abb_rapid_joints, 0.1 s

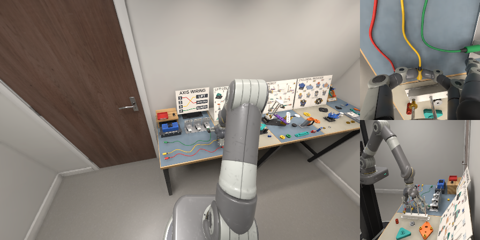R joints 7 39 -9 108 -4 34 -26, 587 -145 865, 7 -7 -100, 100 1 6, 6, tips 0 -16 157, 30 112 167, 0 13 160, -30 112 166. Torso joints 781. Camera 22 157 1653, 71 0 -71, 1 -100 0
MoveAbsJ [6.9,38.8,-8.5,107.8,-4.2,33.9,-26.1], vmax, fine, tool0;
g_MoveTo 5.6;
Set_thumb [0.0,-15.7,157.4];
Set_index [30.3,112.2,166.6];
Set_middle [0.0,13.1,159.6];
Set_ring [-30.3,112.4,166.4];
Set_torso [781.5];

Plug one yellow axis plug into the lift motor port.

MoveAbsJ [9.2,35.0,-6.3,110.6,-4.0,31.5,-29.7], vmax, fine, tool0;
g_MoveTo 0.0;
Set_thumb [0.0,-1.8,149.1];
Set_index [30.3,104.2,171.5];
Set_middle [0.0,-9.2,145.2];
Set_ring [-30.3,104.4,171.3];
